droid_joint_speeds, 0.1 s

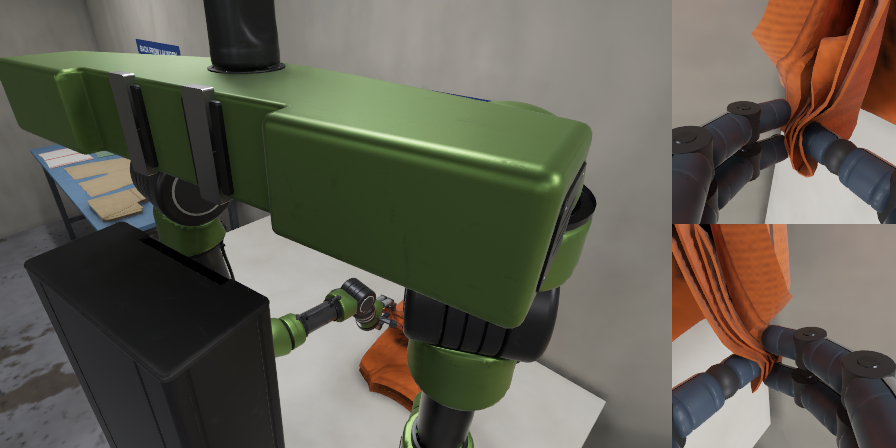R joints -20 1 85 -11 -64 26, 613 -97 187, 90 -5 -43, 43 -2 90, 0, tips 0 -19 142, 12 -4 145, -12 -6 143. L joints -12 0 86 -5 -62 11, 620 133 183, 90 -4 -43, -43 2 -90, 2, tips 0 16 142, 12 -4 146, -12 -2 146. Torso joints 840. Base. Camera -230 -293 1017, 70 51 -50, 59 -81 -1

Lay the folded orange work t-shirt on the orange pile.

[-0.04, -0.04, -0.05, 0.02, -0.02, 0.06, 1.00, 0.000, 0.000, 0.000, 0.000, 0.000, 0.000, 0.000, 0.000, 0.000, -0.02, -0.06, -0.03, 0.00, -0.02, 0.04, 1.00, 0.000, 0.000, 0.000, 0.000, 0.000, 0.000, 0.000, 0.000, 0.000, 0.000, 0.000, 0.000, 0.00]
